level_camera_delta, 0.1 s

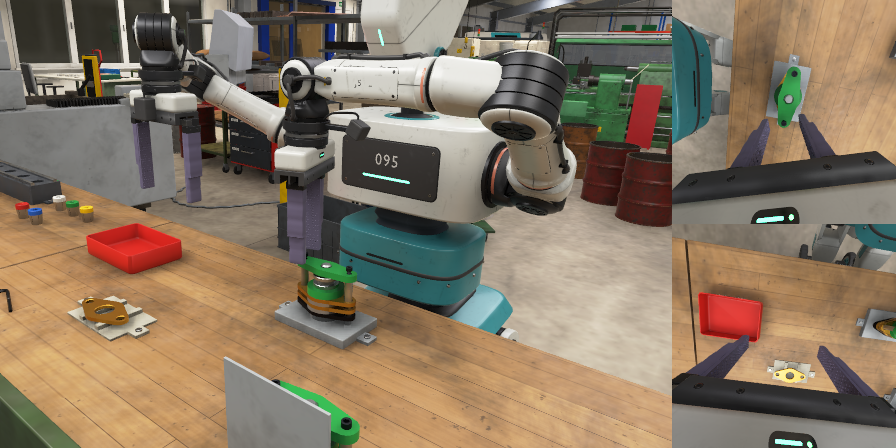R -290 242 906, 0 100 0, 78 0 -63, 128. L -40 301 777, 0 100 0, -32 0 -95, 55. Base. Camera 418, 1 32 95, 100 -2 0

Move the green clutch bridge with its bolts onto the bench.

R500500500 L506503495500507500500
